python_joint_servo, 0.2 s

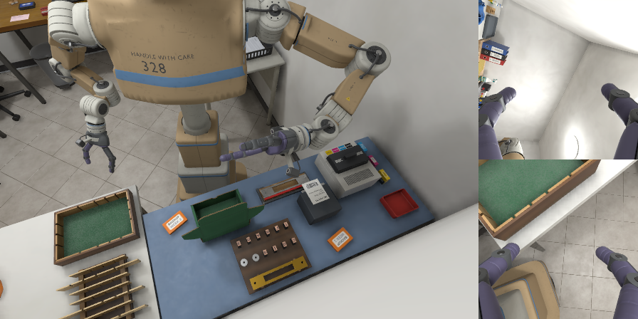R joints -32 38 -41 138 75 -60 91, 211 -362 119, 49 -21 -84, -39 -92 0, 92, tips 0 -55 146, 0 54 147. L joints 58 69 -77 114 17 28 -75, 429 165 511, 36 -91 23, 34 36 87, 103, tips 0 60 146, 0 -59 147. Torso joints 694. Base. Camera 709 163 941, -52 2 -85, 4 100 0
right.servo_j([-0.565, 0.667, -0.715, 2.411, 1.312, -1.046, 1.594])
right.gripper.move(0.092)
right.move_thumb(0.000, -0.055, 0.146)
right.move_index(0.000, 0.054, 0.147)
left.servo_j([1.017, 1.200, -1.340, 1.992, 0.298, 0.495, -1.317])
left.gripper.move(0.103)
left.move_thumb(0.000, 0.060, 0.146)
left.move_index(0.000, -0.059, 0.147)
torso.move(0.694)
base.move(0.000, 0.000, 0.000)

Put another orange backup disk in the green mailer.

right.servo_j([-0.565, 0.667, -0.715, 2.411, 1.312, -1.045, 1.594])
right.gripper.move(0.091)
left.servo_j([0.783, 1.082, -1.301, 1.940, 0.600, 0.529, -1.065])
left.gripper.move(0.104)
left.move_index(0.000, -0.060, 0.147)
base.move(0.000, 0.000, -0.001)
